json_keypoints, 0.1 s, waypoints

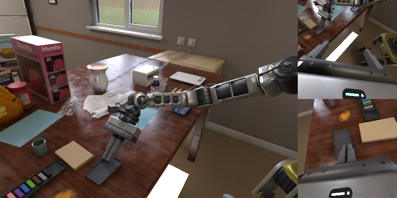R 610 -254 19, 54 55 -64, 71 -70 0, 5. L 418 89 250, -12 -78 -62, -96 25 -12, 110. Camera 601 158 447, -23 -85 -47, -97 23 6
{"right": {"points": [545.0, -319.4, 95.4, 601.5, -245.1, 19.1, 619.0, -262.3, 19.1]}, "left": {"points": [432.2, 181.8, 324.8, 355.3, 104.7, 242.4, 480.3, 72.6, 258.4]}}

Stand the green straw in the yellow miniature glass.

{"right": {"points": [545.2, -318.7, 92.8, 602.6, -246.6, 15.2, 617.9, -261.9, 15.4]}, "left": {"points": [432.7, 181.5, 324.7, 355.8, 104.5, 242.4, 480.8, 72.4, 258.3]}}
